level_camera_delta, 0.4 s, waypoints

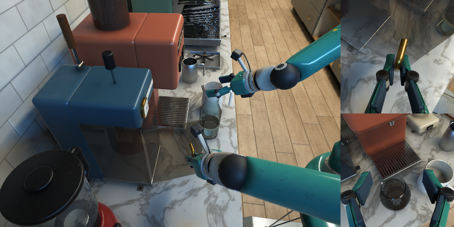R 135 499 624, -68 53 51, 60 0 80, 80. L 42 573 381, -31 72 62, 90 0 44, 8. Camera 1639, -3 71 71, 100 4 0

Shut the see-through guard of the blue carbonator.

R506470515483489474500 L484500564500467500492
